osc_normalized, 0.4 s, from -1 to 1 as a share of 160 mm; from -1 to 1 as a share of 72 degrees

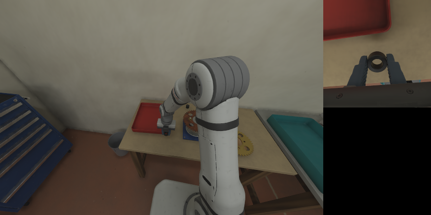R 434 210 80, 1 -1 -100, 2 -100 1, 31. Base. Head 10 42. Camera 6 165 703, 73 13 -67, 18 -98 0

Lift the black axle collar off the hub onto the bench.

[-0.054, 0.095, -0.331, 0.000, 0.000, 0.000, 1.00, 0.000, 0.000, 0.000, 0.000, 0.000]
